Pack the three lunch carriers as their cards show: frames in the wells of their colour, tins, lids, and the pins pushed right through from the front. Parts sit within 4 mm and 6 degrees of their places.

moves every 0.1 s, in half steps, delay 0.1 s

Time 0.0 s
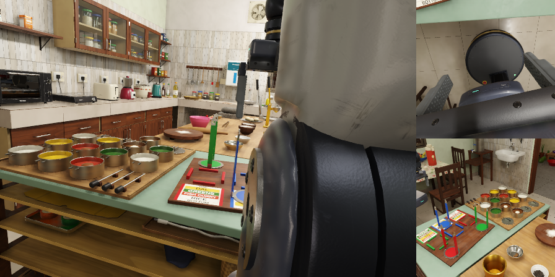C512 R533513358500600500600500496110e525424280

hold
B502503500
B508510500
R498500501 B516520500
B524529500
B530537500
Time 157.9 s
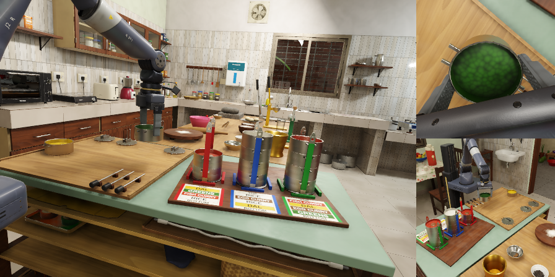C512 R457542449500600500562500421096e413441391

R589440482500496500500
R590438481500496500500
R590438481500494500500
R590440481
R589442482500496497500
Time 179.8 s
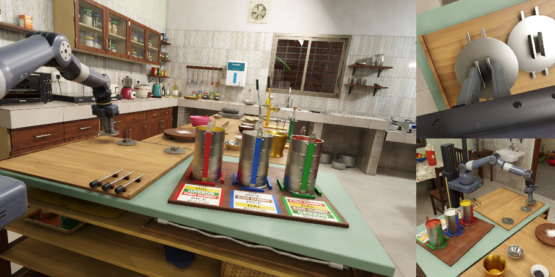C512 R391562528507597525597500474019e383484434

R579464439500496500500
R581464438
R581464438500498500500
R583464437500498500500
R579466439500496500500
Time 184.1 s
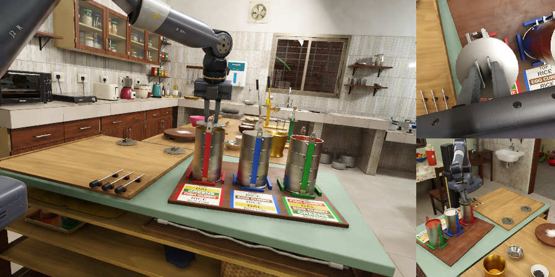C512 R506530440503597526599500489019e435450382

R497510500
hold
hold
R499498498500500500515
hold
hold
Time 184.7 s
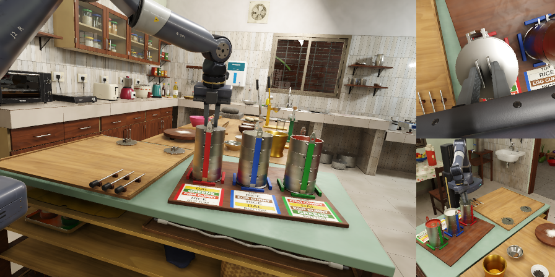C512 R506531440503597526599500489026e436450382

hold
R497494500
R498470501
R494444505500500500508
R476436518500502500500
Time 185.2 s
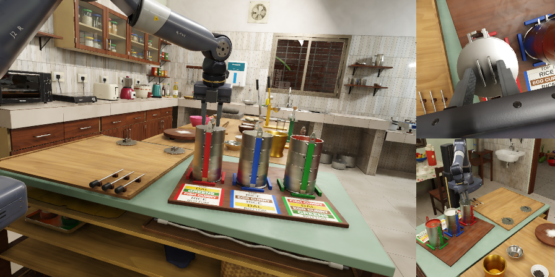C512 R506527440503597526599500489035e434449382

R456444535
R439476549500502500500
R431508558500504500500
R425526563500504500500
R425532563500504500500
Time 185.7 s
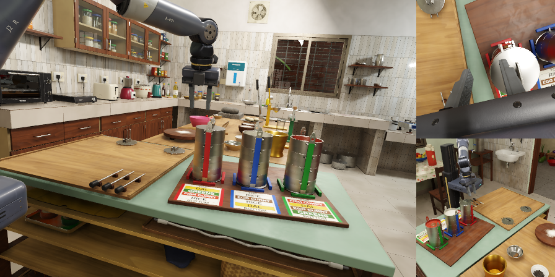C512 R494520451503597526599500487042e427445385

R423534564
R423536564500502500500
R426534562500504500500
R425534563500504500500
R425534563500504500500
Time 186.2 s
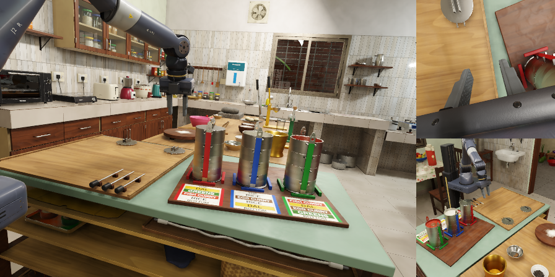C512 R474529469504597525599500483042e419445393

R425534563
R425534563503504500500
R426532562
R425534563500504500500
R427532563500504500500
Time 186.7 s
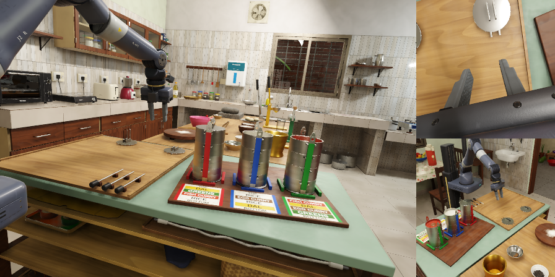C512 R453539487505597525598500480042e412450404

R426534562
R428534560501502502500
R426532562501504502500
R426532562500504500500
R426534562500504500500
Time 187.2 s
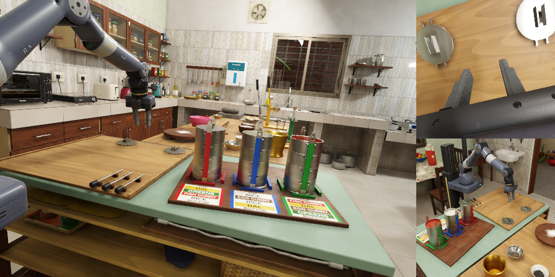C512 R431549506506597525597500476042e402462419

R428534560
R428532560503504500500
R433534557
R450538539500502500500
R471536521
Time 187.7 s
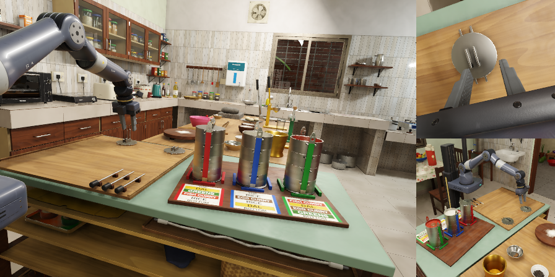C512 R412559523507597525596500473042e394477430

R490520507
R498504501
R502498499
hold
hold
hold
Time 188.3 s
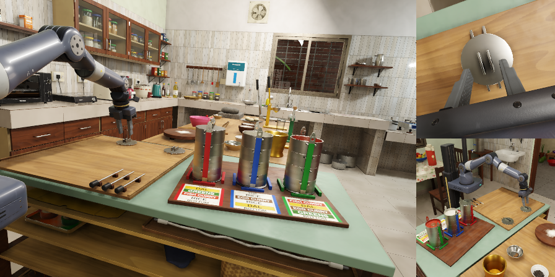C512 R410564525507597524596500473042e393480431

hold
R502498496
hold
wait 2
R502520503
R503542508
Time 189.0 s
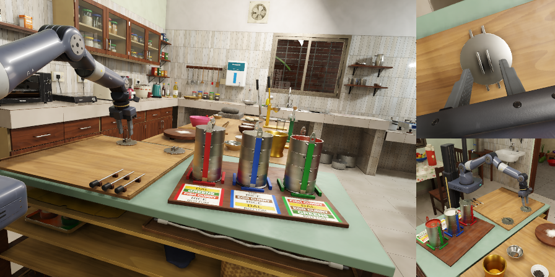C512 R410564525507597524596500473042e394480431

R504546509
R503532508
R501518502
hold
hold
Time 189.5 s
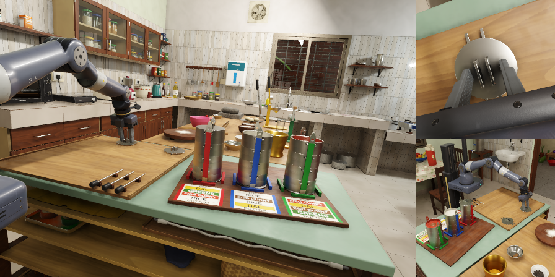C512 R411573527507597524596500473042e394487434

R500498500500500500466
R500498500
hold
hold
hold
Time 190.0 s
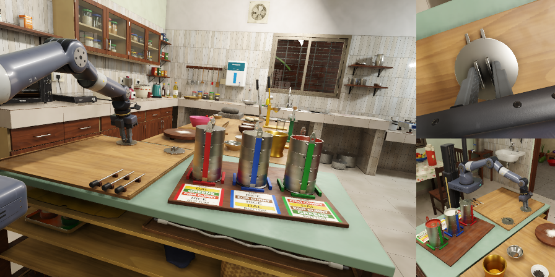C512 R411573527507597524596500473020e394488434

hold
R502494496
R507472492
R518450487
R542442469500498500500
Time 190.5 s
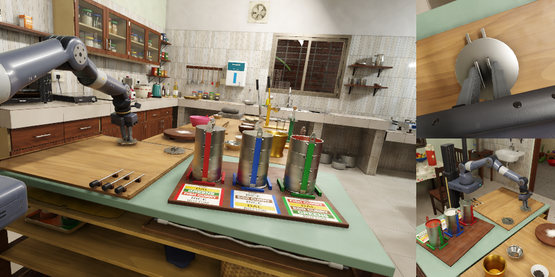C512 R413568526507597524596500473019e395484432

R566446452
R579450442500496500500
R583452441
R585452440500496500500
R582454440500496500500
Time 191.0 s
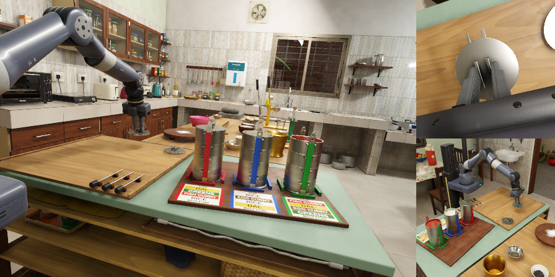C512 R433554511506597525597500476019e405467422

R582454440500496500500
R582452440
R584452438499496498500
R582454440
R585454440500496500500
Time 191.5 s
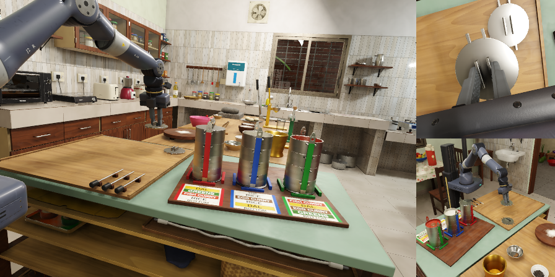C512 R456542495506597525598500479019e414457410

R583454441500496500500
R584450438500496500500
R579452439
R582454440500496500500
R581454441
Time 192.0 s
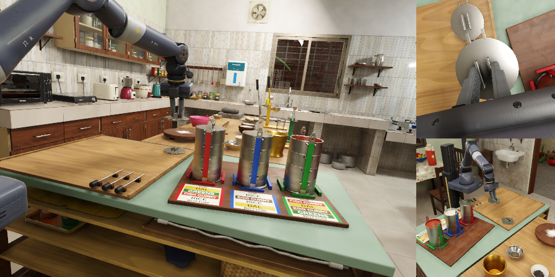C512 R478530478504597525599500483019e423453400

R582454440499496498500
R582454440
R584460438500496500500
R585468437
R584476438500496500500
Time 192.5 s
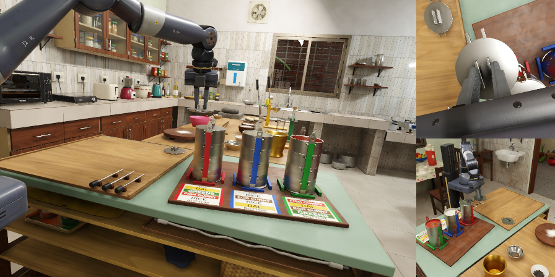C512 R501519462503597525599500486019e434455393

R579482442
R560500456502498499500
R537518473502498499500
R516516488
hold
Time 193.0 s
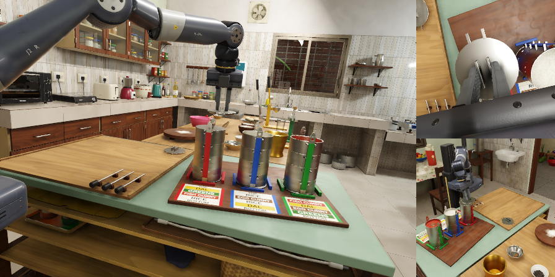C512 R515519452503597526599500489019e442461390

hold
hold
hold
R496498498
hold
hold
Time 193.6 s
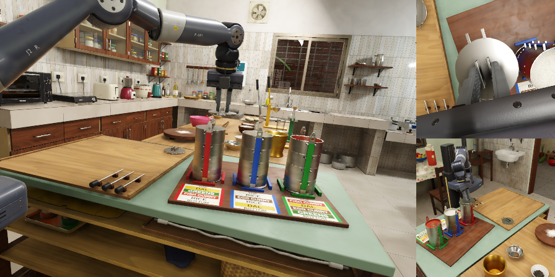C512 R515520452503597526599500489019e443461390

R497498500
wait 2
B499497500
B497489500
B494477500
B492465500
B489455500
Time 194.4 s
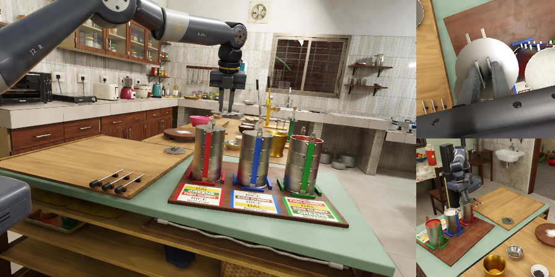C512 R521520450503597526599500489019e451461387

B487447500
B485442500
B485439501
B485439501
B485441500
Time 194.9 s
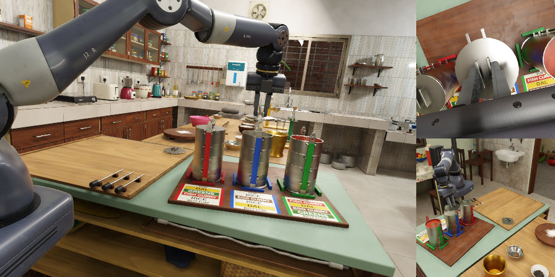C512 R548520442503597526599500489019e476461380

R497496500 B486445500
B488451500
B490460500
B492470500
B496483500
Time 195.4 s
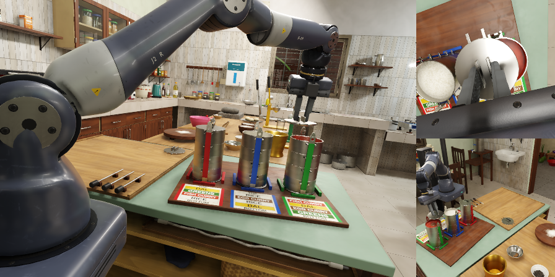C512 R576520434503597526599500489019e504461372

hold
R496498501499500498500
hold
hold
R505510496
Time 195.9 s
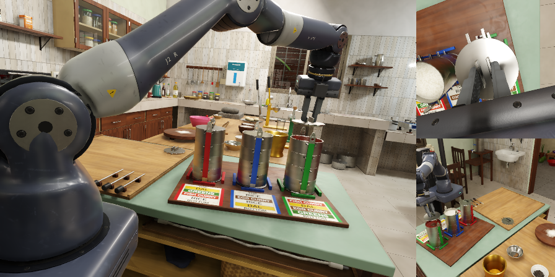C512 R580520433504597525599499489019e508461371

R504522495
R502532496
R500532497
R499530498
R499528498
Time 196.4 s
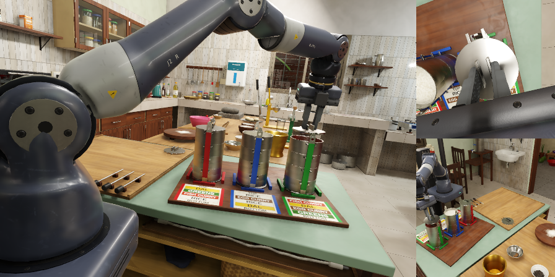C512 R581527433503597525599500489019e509462371

R499522498
R499516498
hold
hold
R497502500500500500515
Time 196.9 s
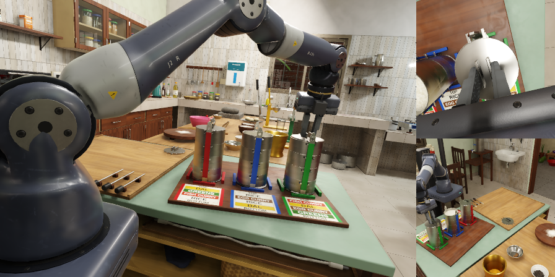C512 R581532433503597525599500489019e510463371

hold
hold
hold
R497496500
R497470500
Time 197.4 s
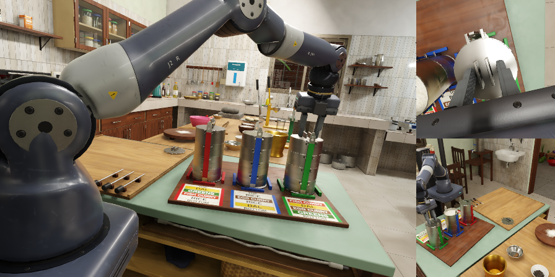C512 R581532433503597525599500489034e510463371

R494440502500500500508
R473428515
R449440532500502500500
R427470546500504500500
R415500553500504500500
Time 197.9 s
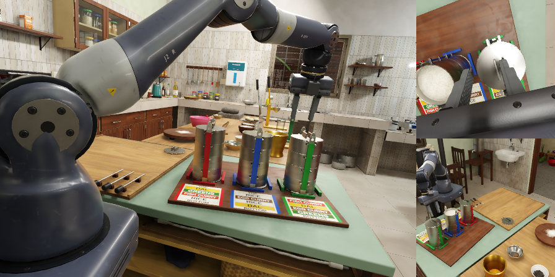C512 R574518438503597525599500488042e505459372

R408512557
R409516559500504500500
R409518559
R410520556500504500500
R413528554
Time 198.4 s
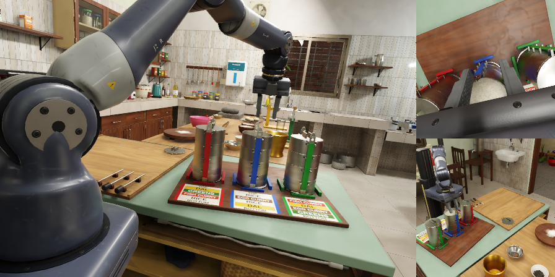C512 R547523456504597525599499484042e490451379

R413534554503504500500
R416538554
R414538555500504500500
R416540554
R415538553500502500500
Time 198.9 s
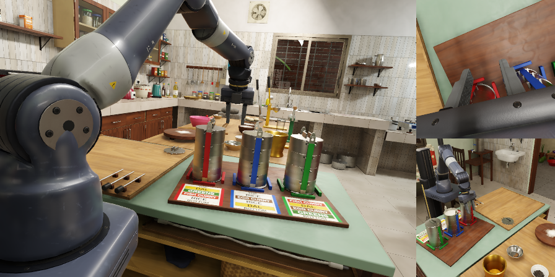C512 R524534471506597525598499481042e480453387

R415540553501504502500
R416538554
R413540554501504502500
R417538553
R416538552500504500500
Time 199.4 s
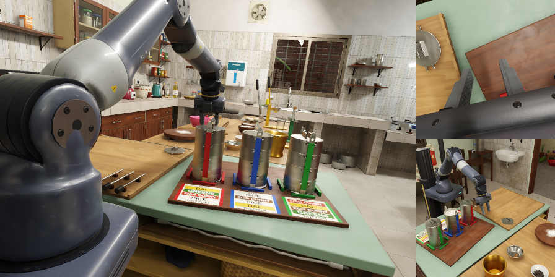C512 R503544485506597525597500478042e473458395

R416538554
R413538554500502500500
R416538552501504502500
R416540552503504500500
R422540550502502499500
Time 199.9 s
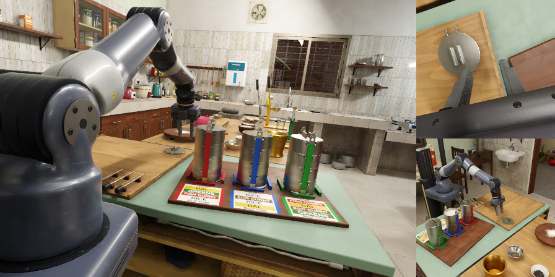C512 R480555501506597524597500474042e463470407

R443540537500502500500
R468538521
R488522507
hold
hold
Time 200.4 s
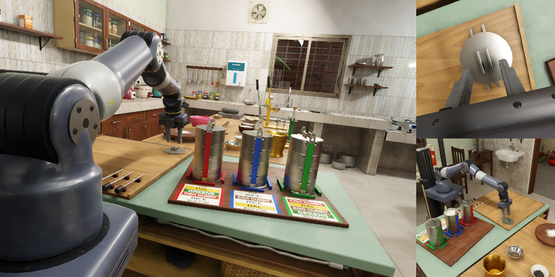C512 R469564508507597524596500473042e456482414

hold
hold
hold
R503498498
hold
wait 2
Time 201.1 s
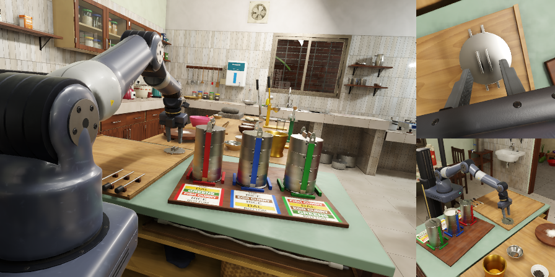C512 R470564508507597524596500473042e456482413

R502522506
R503542510
R503546510
R503530508
R502518503
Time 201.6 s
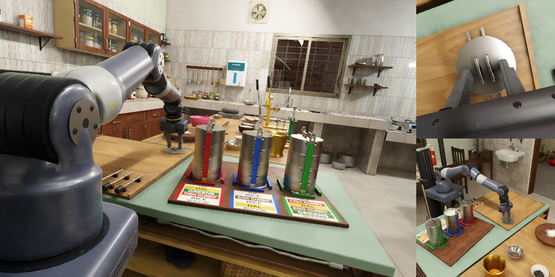C512 R470572510507597524596500473042e457490416

hold
hold
R500498497500500500466
hold
hold
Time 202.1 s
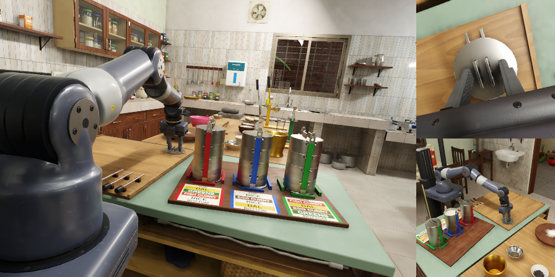C512 R470573511507597524596500473036e457491416

hold
hold
hold
R500494497
R505474494
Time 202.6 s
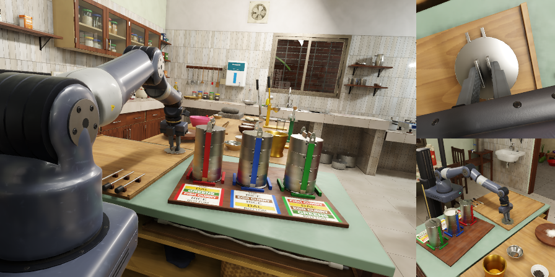C512 R470573511507597524596500473019e457491416

R513448488
R532432469500498500500
R548426450
R556424441500496500500
R556426444500496500500
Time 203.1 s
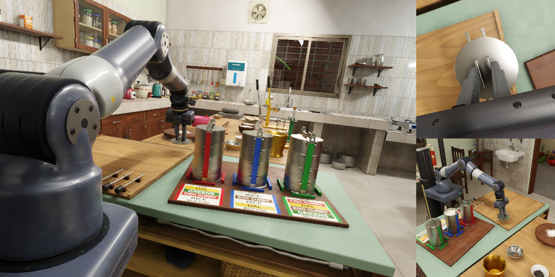C512 R478558503507597525597500474019e460476411

R557426443500496500500
R556428441
R557426443500496500500
R557426443
R557426443500496500500
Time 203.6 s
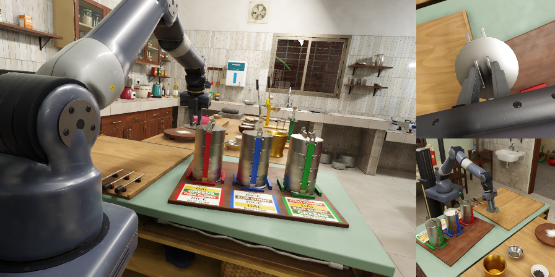C512 R495536486506597525598500478019e467454394

R555428443498496501500
R558432440498496501500
R561442438499496498500
R566462432499496498500
R574478426500496500500
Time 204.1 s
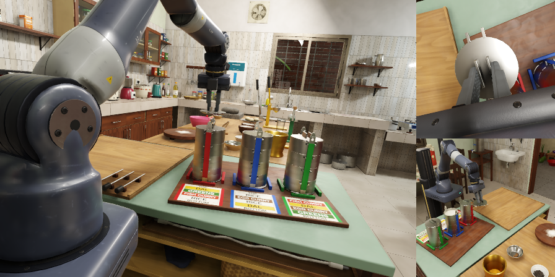C512 R511520469505597525598500482019e472444380

R576488424500496500500
R579490422500496500500
R575492423500494500500
R576492422500494500500
R574490426499496498500
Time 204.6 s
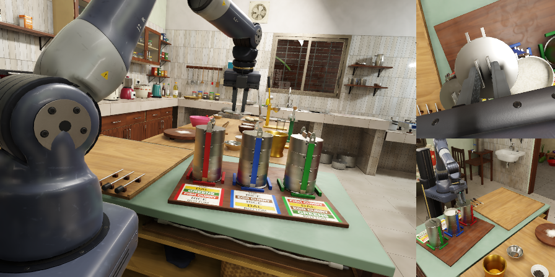C512 R530518450503597526599501487019e478440371

R568494430499496498500
R549510449
R532520466500498500500
R512516486
hold
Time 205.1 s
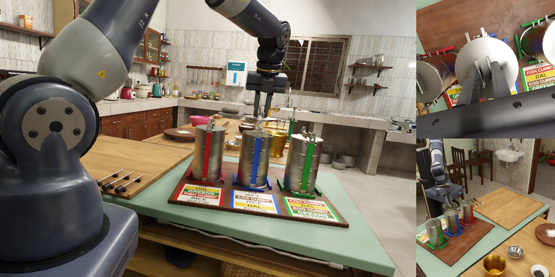C512 R544520436502597525599500490019e484440365

hold
hold
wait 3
R497498500
hold
hold
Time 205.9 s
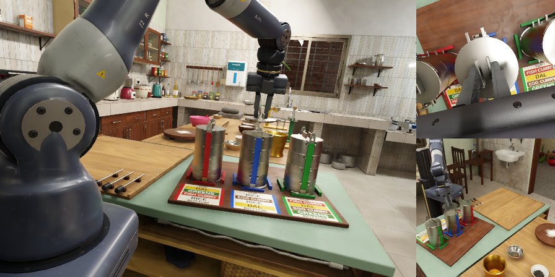C512 R544520436502597525599500490019e484440365

hold
R499516498
R497534500
R497542500
R499538498
R499530498
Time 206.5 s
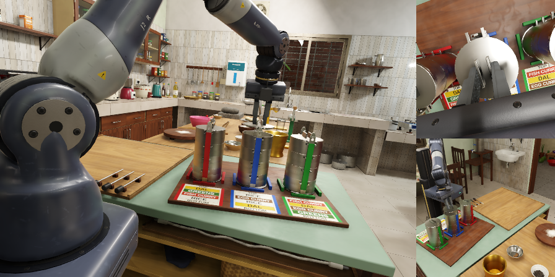C512 R543527436502597525599500490019e485441366

R499522498
R500510500
hold
R499500498
hold
R499500498500500500515
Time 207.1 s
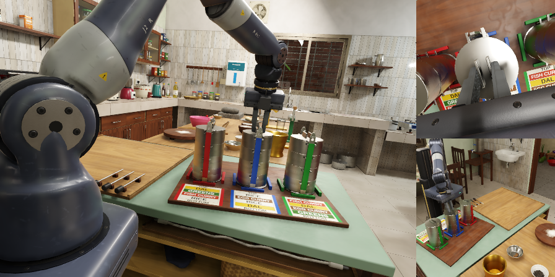C512 R543532436503597525599500490019e486442367

hold
hold
hold
R500496500
R499470498
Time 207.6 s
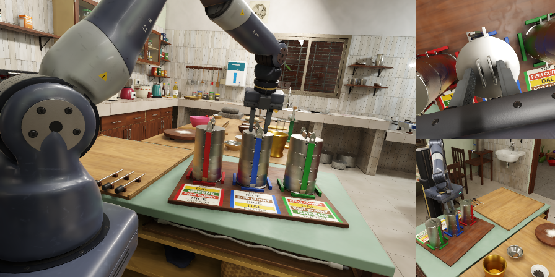C512 R543532436502597525599500490034e486442367

R493442498500500500497
R472430488499502498500
R447442482497502500500
R421468474496502501500
R404496471494504502500
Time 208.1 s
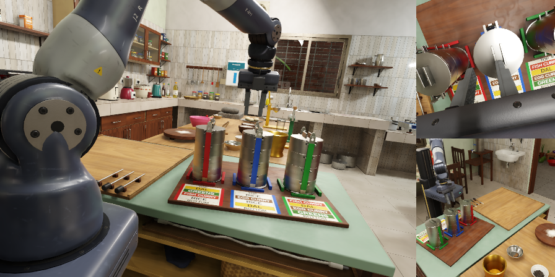C512 R535518434503597524599500488031e480436362

R398510469493504500500
R399514467493504500500
R398514466494504502500
R398514466492504503500
R402516468492504503500
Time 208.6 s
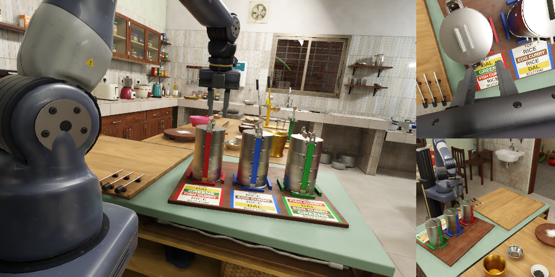C512 R504522425503599517599500484031e462428351

R403524469494504502500
R403536469494504502500
R406546470494504502500
R412550471494504502500
R412550471494504502500
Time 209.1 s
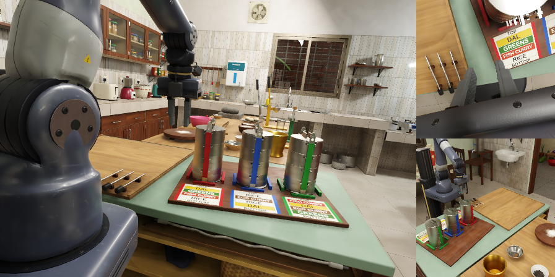C512 R481531418503599512598499480031e455426345

R410552469494504502500
R412550471495504504500
R410550472494504505500
R413550472492504503500
R409552470494504502500
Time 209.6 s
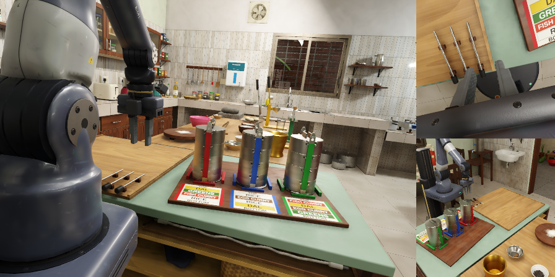C512 R456545410502600506597500477031e450426347

R409552470494504502500
R413550472495502504500
R417550474495502504500
R439546481497504502500
R465540489
